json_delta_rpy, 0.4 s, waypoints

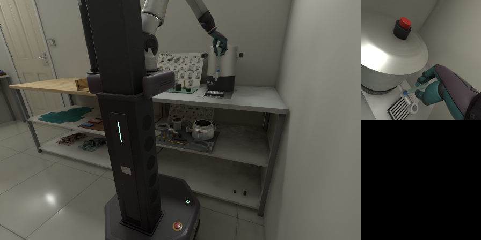R 560 -229 1036, -1 1 -100, 42 -91 -1, 6, tips 15 35 124, 24 55 125, 6 56 125, -10 43 56, -22 42 51. Base. Camera -598 -419 1044, 86 35 -37, 37 -93 -2

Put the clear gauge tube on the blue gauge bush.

{"arm": {"position": {"x": -0.5, "y": 0.4, "z": -12.1}, "rotation": {"roll": -0.8, "pitch": 0.1, "yaw": 0.2}, "grip": 0.00, "thumb": {"thumb_x": 0.1, "thumb_y": 9.0, "thumb_z": -2.9}, "index": {"index_x": -1.3, "index_y": -5.2, "index_z": -2.0}, "middle": {"middle_x": -0.2, "middle_y": -4.4, "middle_z": -2.1}, "ring": {"ring_x": -0.2, "ring_y": 0.2, "ring_z": -0.3}, "little": {"little_x": 0.7, "little_y": -0.8, "little_z": -0.3}}, "base": {"forward": 0.1, "left": -0.2, "turn_left": 0.0}}
